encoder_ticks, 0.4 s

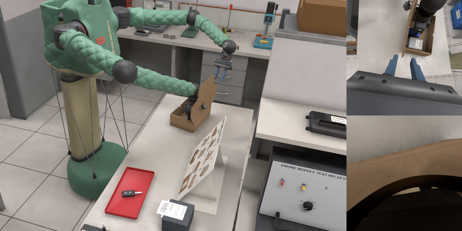R joints 90 16 -117 87 91 -63 68, 795 49 20, 0 1 -100, 4 -100 -1, 54. L joints 85 55 -90 92 116 -65 -59, 845 277 232, 2 -57 -82, -100 -3 0, 34. Torso joints 788. Base. Camera 1570 -1507 1180, -42 72 -55, 85 53 4
3072,2235,720,3040,3081,1336,2827,54,3015,2675,1025,3098,3366,1307,1382,34,788,0,0,2048

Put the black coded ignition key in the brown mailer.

3137,2264,748,3091,3126,1284,2820,54,3019,2676,1024,3100,3367,1307,1383,34,786,0,0,2048
